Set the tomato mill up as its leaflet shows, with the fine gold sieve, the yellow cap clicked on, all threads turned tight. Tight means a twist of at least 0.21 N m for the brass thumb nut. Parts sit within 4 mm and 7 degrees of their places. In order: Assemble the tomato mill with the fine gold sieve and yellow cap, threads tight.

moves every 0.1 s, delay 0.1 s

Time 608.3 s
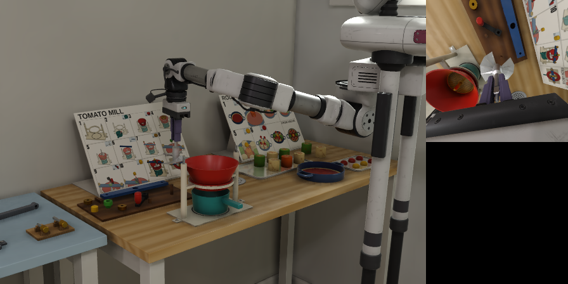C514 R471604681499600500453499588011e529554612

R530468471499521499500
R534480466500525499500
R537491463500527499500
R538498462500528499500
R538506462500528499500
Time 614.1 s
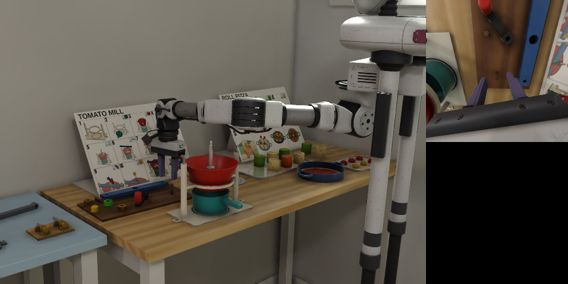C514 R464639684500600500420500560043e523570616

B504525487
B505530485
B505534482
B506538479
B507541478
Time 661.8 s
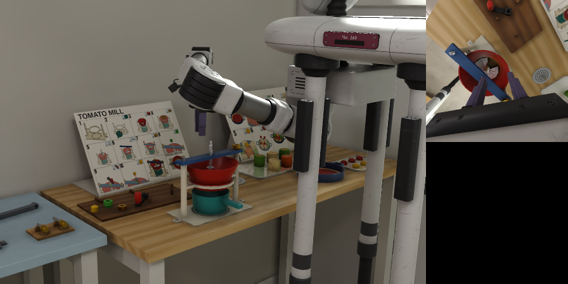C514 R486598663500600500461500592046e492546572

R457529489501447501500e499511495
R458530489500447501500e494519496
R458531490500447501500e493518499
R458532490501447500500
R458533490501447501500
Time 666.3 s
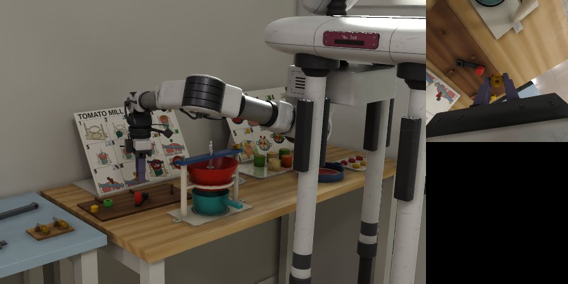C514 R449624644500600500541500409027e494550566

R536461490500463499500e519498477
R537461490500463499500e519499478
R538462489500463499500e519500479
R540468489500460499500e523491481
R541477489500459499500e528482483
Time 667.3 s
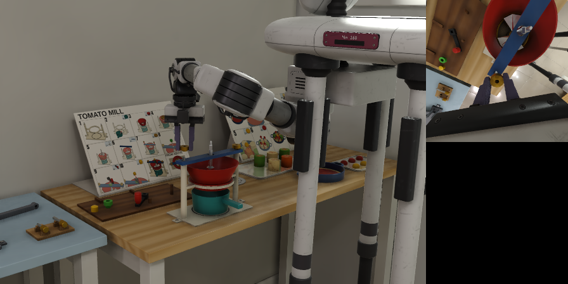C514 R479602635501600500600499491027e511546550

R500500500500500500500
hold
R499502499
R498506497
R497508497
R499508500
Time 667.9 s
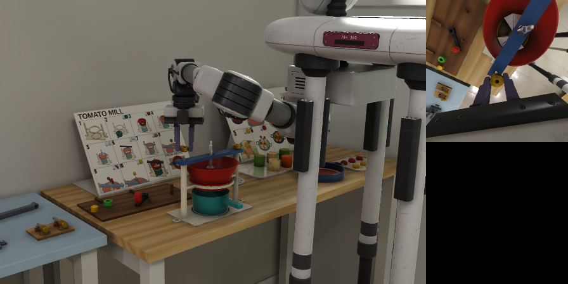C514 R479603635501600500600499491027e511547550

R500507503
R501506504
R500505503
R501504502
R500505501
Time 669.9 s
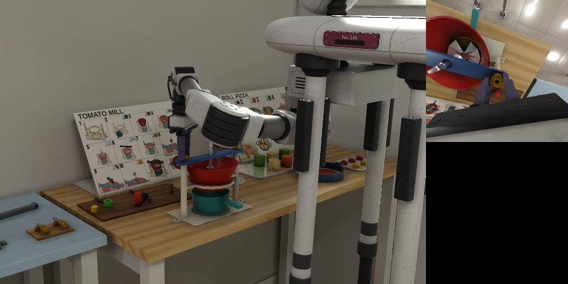C514 R479608636500600500458501409027e505563549

R500502500500562500500e502496499
R500502500500563500500e500501500
R500502500500563500500e500501500
R500502500500563500500e500499501
R500502500500563500500
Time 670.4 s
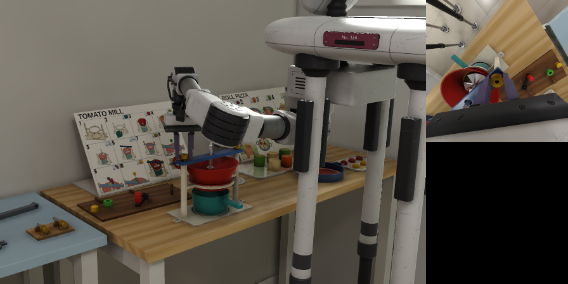C514 R479608636501600501400501504027e505563549

R500502500500563500500e500499500
R500502500500563500500e500500500
R500502500500562501500e502497499
R500502500500563501500e500501501
R500502500500563500500
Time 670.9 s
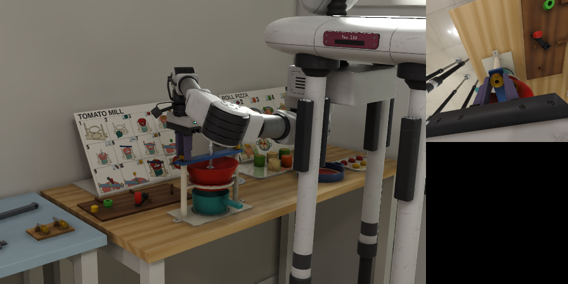C514 R479608636501600501446500584027e505563549

R500502500500563500500e500500500
R500502500500563500500e501499499
R500502500500563500500e500501500
R500502500499563500500e499502500
R500502500500558501510e500502500
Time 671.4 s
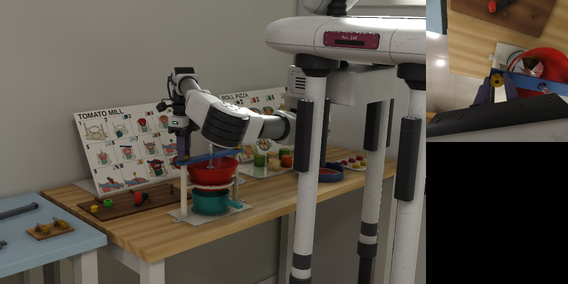C514 R479608636501600501549499587027e504564549

R500502500500539501509
R500502500500517500500
R500502500
hold
hold
hold
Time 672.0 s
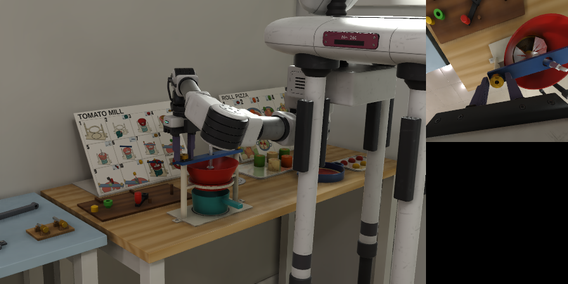C514 R479609636501600501582499557036e504565549

hold
R500500500500476500500
R500500500500452500500
R500500500500438500500
R501500500500437500500
R500500500500437500500e509473501
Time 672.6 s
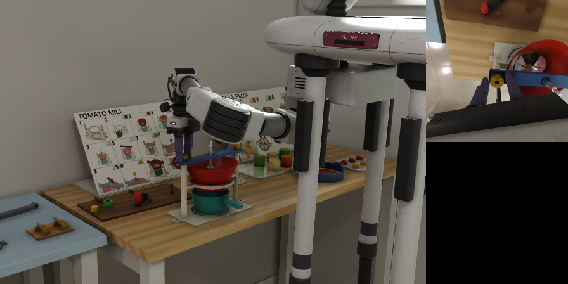C514 R479609636500600500532500595036e506558549

R500499500500437500500
R500499500500437500500
R500499500501437500500e504490502
R500500500501437500500e502497500
R500500500501437500500e499505499
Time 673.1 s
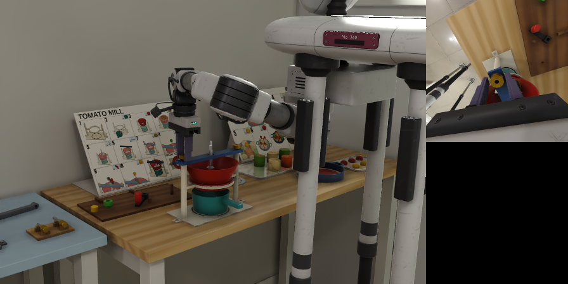C514 R479608636500600500431500572036e510549550

R500500500500437500500e501498500
R500500500500437500500e499503500
R500500500500436500500e501497500
R500500500500437500500e500502498
R500500500500437500500e502496500
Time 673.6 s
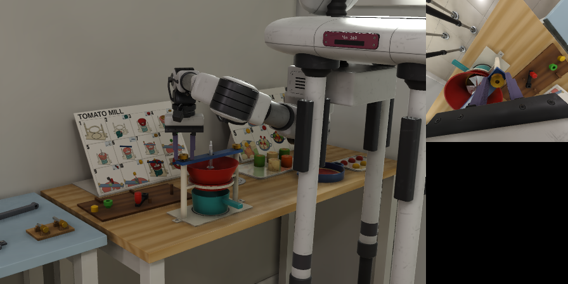C514 R479609636501600500402501483036e510549550

R500500500500437500500e500502499
R500499500500437500500e502497499
R500499500500437500500e500502498
R500500500500437500500e500501499
R500500500500437500500e499503499
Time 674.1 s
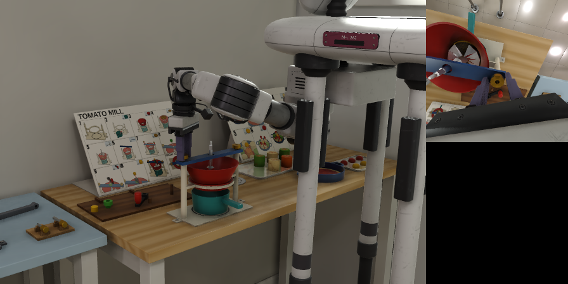C514 R479608636501600500481500402036e510549550

R500500500500437500500e500500500
R500500500500437500500e500499501
R500500500500437500500e501498500
R500500500500440500464e500501500
R500500500500461500500
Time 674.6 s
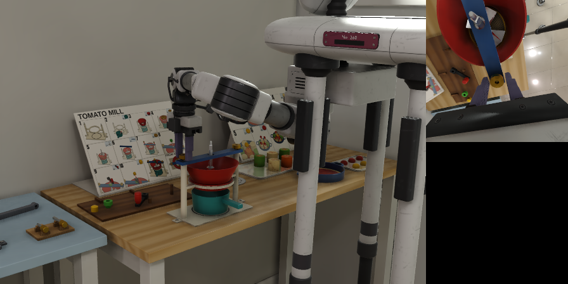C514 R479608636501600501578500437036e510549550

R500500500500484500500
R500499500500497500500
hold
hold
hold
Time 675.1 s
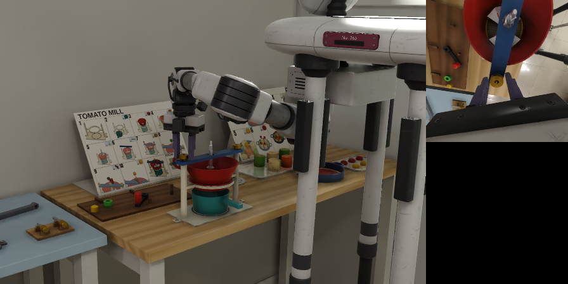C514 R479608636501600501591500458032e510548550

hold
hold
hold
R500500500500524500500
R500500500500549500500
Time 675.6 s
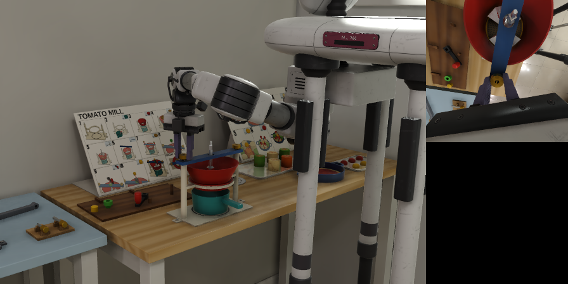C514 R479608636500600501590500457026e510548550

R500500500500562500500e490527497
R500501500500563500500
R500500500500563500500
R500500500500563501500
R500501500500563501500e497511500
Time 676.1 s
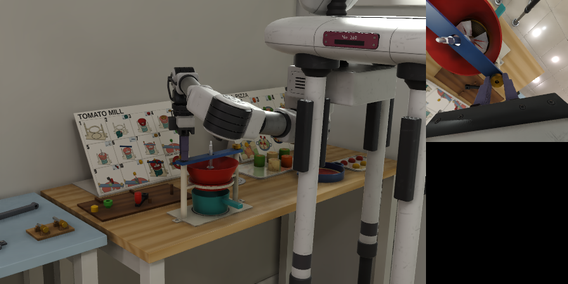C514 R479608636501600500506500400025e506559549

R500501500500563500500e498506500
R500501500500563500500e500501500
R500501500500563500500e500499501
R500501500500563500500
R500501500500563500500e500500500
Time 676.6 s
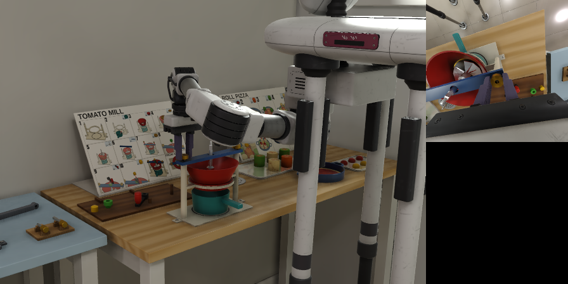C514 R479608636501600500409501458025e505563549

R500501501500564500500e499502500
R500501501500564500500e501495500
R500501501500563500500e500499500
R500501501500563500500e500501499
R501501500500563500500e501500499
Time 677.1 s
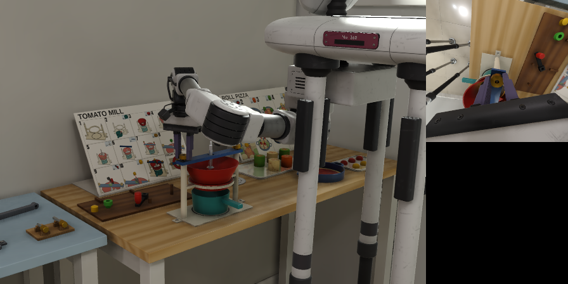C514 R479608636501600500415501552025e505562549

R501501500500563500500
R501501500500563500500e501497500
R501501500500564500500e500501500
R501501500500564500500e501499499
R501501500500563500500e500502500
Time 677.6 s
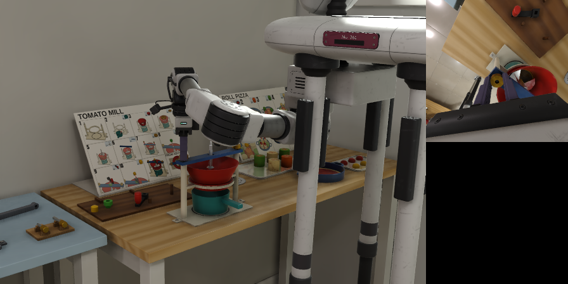C514 R478608636501600500518500598025e505563549

R501501500500563500500
R501501500500559500511
R501501500500539500500
R501501500500517500500
hold
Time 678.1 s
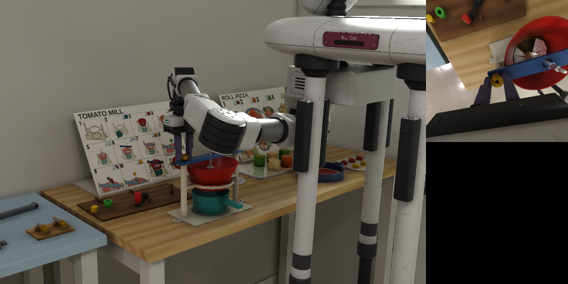C514 R479608636501600500582499558025e503567550

hold
hold
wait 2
R500499500500475500500e504488498
R500499500500450500500
R500500499500436500500
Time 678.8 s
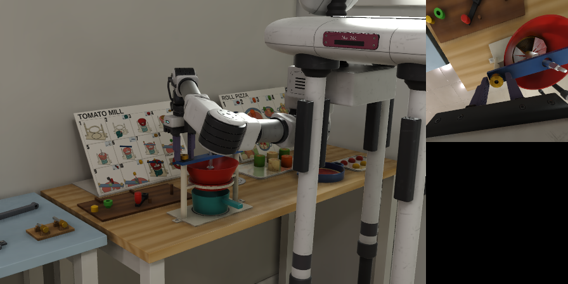C514 R479609636501600500576499565036e503567550

R500501500500436500500
R500500500500436500500
R500500500500436500500e509474501
R500500500500436500500
R500500500500436500500
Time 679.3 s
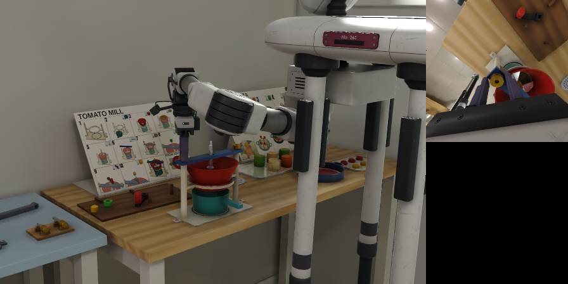C514 R479609636501600500466500594036e508552550

R500499500501436500500e505489501
R500499500501436500500e502497500
R500500500500436500500e499504499
R500501500500435500500e500499501
R500500500500435500500e500501500
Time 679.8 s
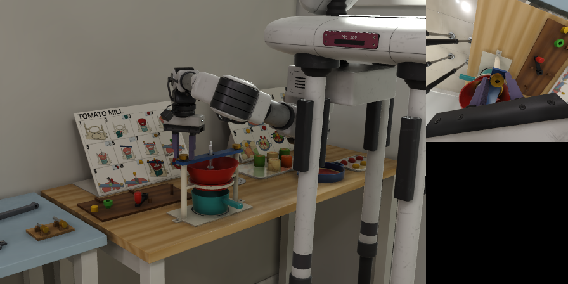C514 R479608636501600500402501522036e510549550

R500500500500436500500e501497500
R500500500500436500500e500501500
R500500500500436500500e499504499
R500500500500436500500e500502499
R500500500500436500500e500500500
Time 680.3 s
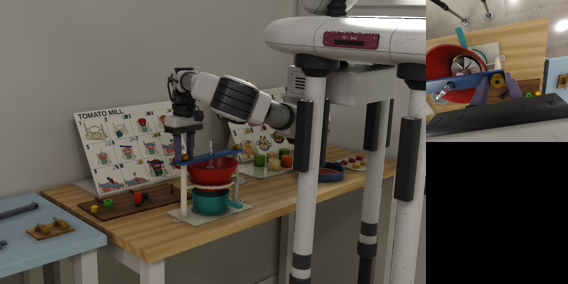C514 R479608636501600500437501422036e510549550

R500500500500435500500e501497501
R500500500500435500500e500500500
R500500500500436500500e501498500
R500500500500440500464e498506499
R500500500500460500500e497508499
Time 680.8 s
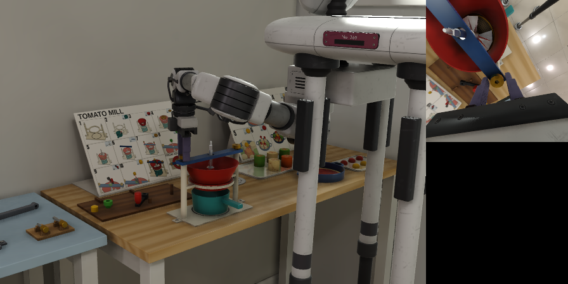C514 R479608636501600501552500414036e510549550

hold
hold
hold
hold
hold
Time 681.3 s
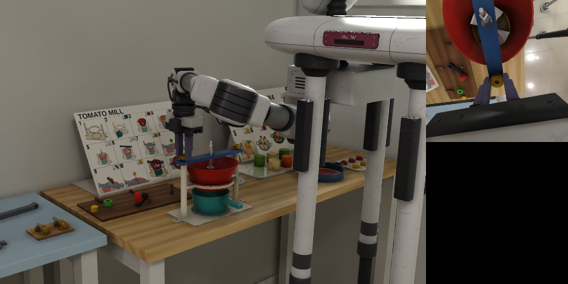C514 R479608636501600501571500429026e509551549

hold
R500500500500524500500
R500500500500549500500
R500500500500563500500
R500500500500564500500e491527499
R500500500500564500500
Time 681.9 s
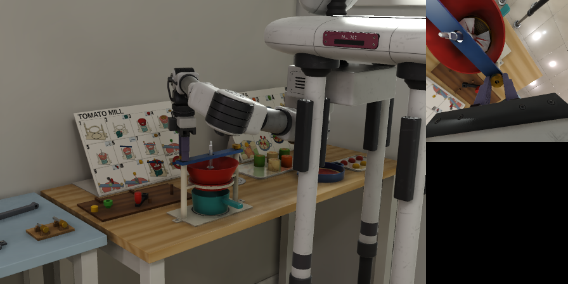C514 R479609636501600500514500401025e507556549

R500500500500564500500e493520501
R500500500500564501500e499504500
R500500500500565500500
R500500500500565500500e501496500
R500500500500565500500
